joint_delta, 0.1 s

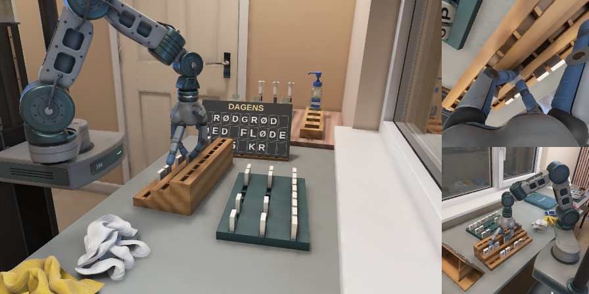R joints 60 -101 18 112 0 50 -133, 413 94 97, 0 0 -100, -100 10 0, 6, tips 0 -12 158, 126 0 136, 0 12 159, -126 0 136. Torso joints 524. Base. Camera 718 -806 449, -21 92 -33, 97 23 1

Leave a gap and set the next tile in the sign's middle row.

R500500499501500500500494t500501500i500500500m500499499r500500500 B500500500
